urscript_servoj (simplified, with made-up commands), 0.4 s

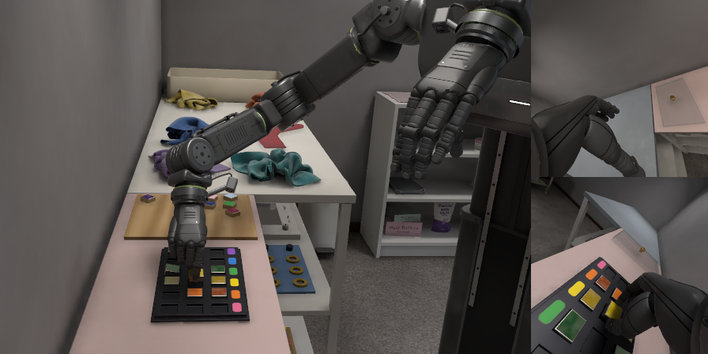R joints 9 50 -23 89 79 -55 -52, 456 -307 36, 0 0 -100, 58 82 -1, 13, tips 12 21 104, 13 55 106, 5 38 53, -9 35 47, -18 35 43. L joints 133 40 -126 129 73 -63 91, 465 122 360, 0 0 -100, -100 0 0, 81, tips 13 10 103, 18 -89 104, 3 -90 105, -11 -90 102, -24 -88 86. Torso joints 798. Base. Camera 967 425 519, -64 -70 -32, -75 66 5
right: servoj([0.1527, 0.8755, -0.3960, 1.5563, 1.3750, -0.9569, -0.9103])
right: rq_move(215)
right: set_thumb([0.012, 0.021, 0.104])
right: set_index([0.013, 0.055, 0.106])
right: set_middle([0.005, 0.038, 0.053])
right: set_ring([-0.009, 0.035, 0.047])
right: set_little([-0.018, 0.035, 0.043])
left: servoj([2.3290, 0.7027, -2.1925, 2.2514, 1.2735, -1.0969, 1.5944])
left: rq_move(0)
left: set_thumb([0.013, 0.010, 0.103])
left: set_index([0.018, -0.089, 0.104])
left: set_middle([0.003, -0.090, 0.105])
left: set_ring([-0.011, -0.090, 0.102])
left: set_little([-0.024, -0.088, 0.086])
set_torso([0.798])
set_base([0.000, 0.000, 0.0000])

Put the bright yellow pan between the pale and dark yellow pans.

right: servoj([0.1503, 0.8605, -0.3980, 1.5317, 1.3785, -0.9424, -0.9400])
right: rq_move(255)
right: set_thumb([0.013, 0.031, 0.102])
right: set_index([0.014, 0.045, 0.103])
right: set_little([-0.018, 0.034, 0.043])
set_base([0.000, 0.000, 0.0001])
